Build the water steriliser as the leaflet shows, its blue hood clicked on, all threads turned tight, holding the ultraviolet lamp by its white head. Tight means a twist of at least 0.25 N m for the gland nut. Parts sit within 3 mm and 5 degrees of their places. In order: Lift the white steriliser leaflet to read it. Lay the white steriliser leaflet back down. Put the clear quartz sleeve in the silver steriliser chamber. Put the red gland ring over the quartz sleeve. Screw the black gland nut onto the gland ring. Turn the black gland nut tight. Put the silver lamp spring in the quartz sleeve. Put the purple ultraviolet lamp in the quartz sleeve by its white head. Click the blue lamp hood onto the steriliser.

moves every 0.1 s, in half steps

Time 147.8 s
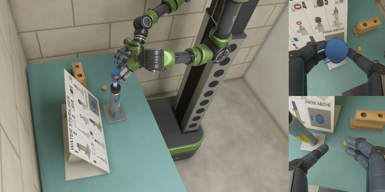C551 R502741495440571464448500586032t500475645i512524647m488524647e584687594 L500716454436577502508504600033t500525644i512475646m488475647e608688478

L503536501
L503536501
L503538501
L503538501
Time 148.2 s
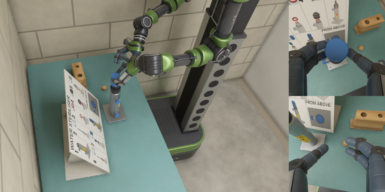C551 R502741495440571464448500586032t500475645i512524647m488524647e584687594 L500723454436577502508504600033t500525644i512475646m488475647e609688479

L503538501
L503534501
L503524501
hold
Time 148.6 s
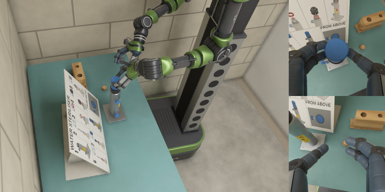C551 R503741495440571464448500586032t500475645i512524647m488524647e584687594 L501729454436576502508504600033t500525644i512475646m488475647e609688479

hold
hold
hold
L498504501t500477492
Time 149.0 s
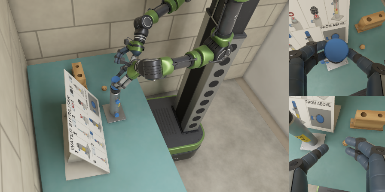C551 R503741495440571464448500586032t500475645i512524647m488524647e584687594 L501729454435576502508504600033t500525644i512475646m488475647e610688479

R500498500 L500498500
L498494501
L498490501
L498488501
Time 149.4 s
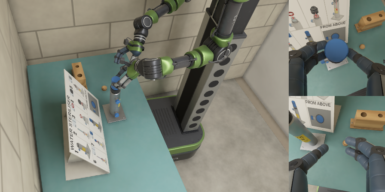C551 R503741495440571464448500586032t500475645i512524647m488524647e584687594 L501728454436577502507503600033t500525644i512475646m488475647e609688479

L498490501500500500500
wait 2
Lt500482495i500516495m500517495
L498490501t500494499i500506499m500506499
Lt500501500i500499500m500499500
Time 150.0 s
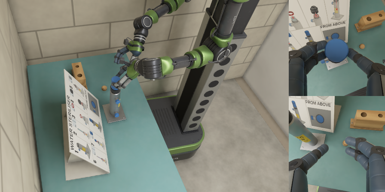C551 R503741495440571464448500586032t500475645i512524647m488524647e584687594 L501728454437577503507503600035t500526645i512474647m488474647e609688479

L498490501t500502500i500498500m500498500
L498490501t500503500i500497500m500497500
Lt500503500i500496500m500496500
Lt500513500i500488500m500486499
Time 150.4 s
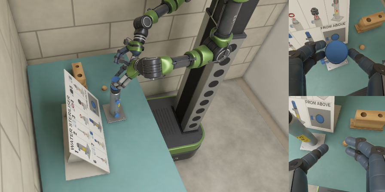C551 R503741495440571464448500586032t500475645i512524647m488524647e584687594 L500727454436577502507503600042t500530645i512471647m488470647e609688479

Lt500515500i500485500m500484499
Li500487500
Lm500494500
hold
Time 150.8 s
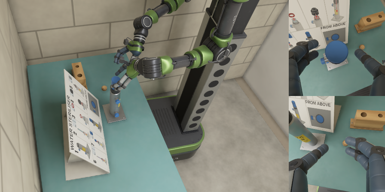C551 R503741495440571464448500586032t500475645i512524647m488524647e584687594 L500727454436577502507503600071t500544645i512457647m488456647e609688479

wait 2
L503496501
L503492501
L503474501t500501501
L504452500
L509430500
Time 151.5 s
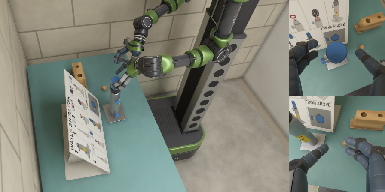C551 R503741495440571464448500586032t500475645i512524647m488524647e584687594 L500725454436577502507503600071t500545645i512456647m488456647e609688479

L513416500
L521402501
L527392500
L529396499
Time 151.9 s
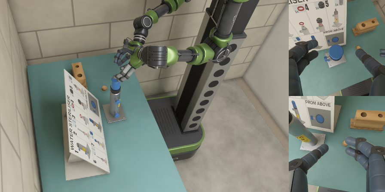C551 R503742495440571464448500586032t500475645i512524647m488524647e584687594 L503709454436577502507503600072t500545646i512456647m488456647e609688479

L527410500
L518440500
hold
hold
